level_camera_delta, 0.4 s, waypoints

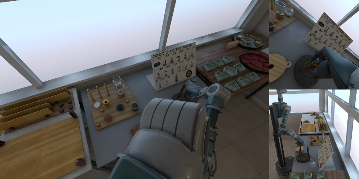R 333 636 406, 0 100 0, -31 0 95, 9, tips 4 29 124, 27 61 126, 7 45 70, -10 42 62, -22 40 56. Base. Head -61 53. Camera 804, 0 80 60, 100 0 0

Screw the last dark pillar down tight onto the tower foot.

R500500500500500500491t509519497i494480494m500500499l500500500 B500500500 E501500
